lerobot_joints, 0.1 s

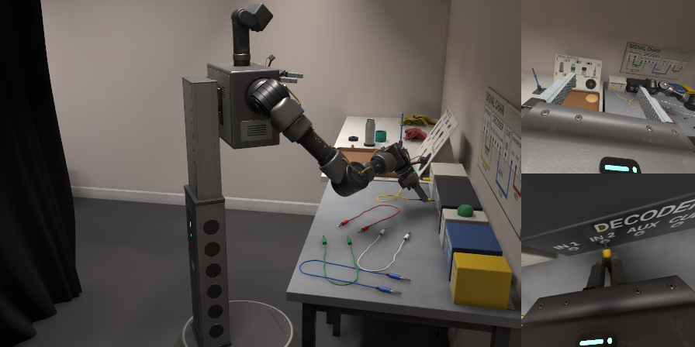R joints 37 20 -34 80 -26 -83 -95, 679 -293 872, 51 -33 -80, -55 -84 0, 13. L joints -30 65 58 144 -36 2 -87, 421 354 1272, 81 -59 -7, -59 -81 -7, 110. Torso joints 804. Base. Camera -487 -1811 1551, 30 91 -30, 95 -32 -2
{"right_j1.pos": 37.2, "right_j2.pos": 20.1, "right_j3.pos": -33.7, "right_j4.pos": 79.9, "right_j5.pos": -25.5, "right_j6.pos": -82.5, "right_j7.pos": -95.2, "right_grip.pos": 12, "left_j1.pos": -30.1, "left_j2.pos": 65.3, "left_j3.pos": 58.4, "left_j4.pos": 144.0, "left_j5.pos": -36.2, "left_j6.pos": 2.3, "left_j7.pos": -87.3, "left_grip.pos": 100, "t1.pos": 804.3, "forward.pos": 0.0, "left.pos": 0.0, "turn_left.pos": 0.0}

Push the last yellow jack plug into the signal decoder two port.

{"right_j1.pos": 38.4, "right_j2.pos": 20.2, "right_j3.pos": -33.8, "right_j4.pos": 77.5, "right_j5.pos": -25.5, "right_j6.pos": -80.9, "right_j7.pos": -95.6, "right_grip.pos": 0, "left_j1.pos": -30.0, "left_j2.pos": 65.5, "left_j3.pos": 58.0, "left_j4.pos": 143.9, "left_j5.pos": -36.0, "left_j6.pos": 2.1, "left_j7.pos": -87.4, "left_grip.pos": 100, "t1.pos": 804.3, "forward.pos": 0.0, "left.pos": 0.0, "turn_left.pos": 0.0}
